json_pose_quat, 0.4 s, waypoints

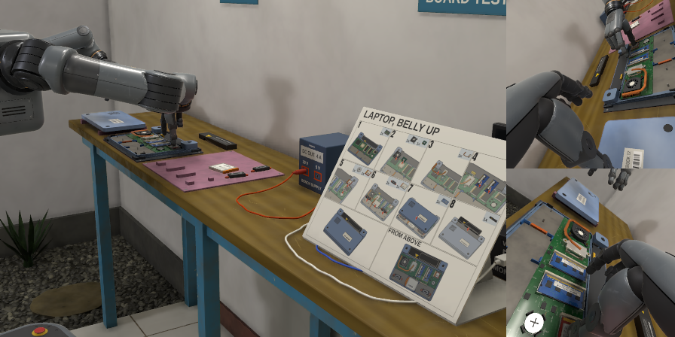R 562 -33 40, 5 15 -99, 37 91 16, 49, tips 17 1 123, 28 90 125, 6 44 74, -13 40 67. L 589 319 125, 11 -24 -96, -38 89 -26, 96, tips 17 13 122, 29 -106 123, 6 -107 125, -18 -107 121. Base. Camera -518 -1682 490, 63 73 -27, 76 -65 0
{"right": {"position": [0.562, -0.033, 0.040], "rotation": [0.010, 0.190, 0.978, 0.080], "gripper": 0.049, "thumb": [0.017, 0.001, 0.123], "index": [0.028, 0.090, 0.125], "middle": [0.006, 0.044, 0.074], "ring": [-0.013, 0.040, 0.067]}, "left": {"position": [0.589, 0.319, 0.125], "rotation": [0.032, -0.200, 0.971, -0.129], "gripper": 0.096, "thumb": [0.017, 0.013, 0.122], "index": [0.029, -0.106, 0.123], "middle": [0.006, -0.107, 0.125], "ring": [-0.018, -0.107, 0.121]}, "base": [0.000, 0.000, 0.000]}

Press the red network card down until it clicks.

{"right": {"position": [0.562, -0.034, 0.017], "rotation": [0.007, 0.190, 0.978, 0.081], "gripper": 0.048, "thumb": [0.017, 0.003, 0.124]}, "left": {"position": [0.590, 0.319, 0.124], "rotation": [0.031, -0.200, 0.971, -0.129]}}
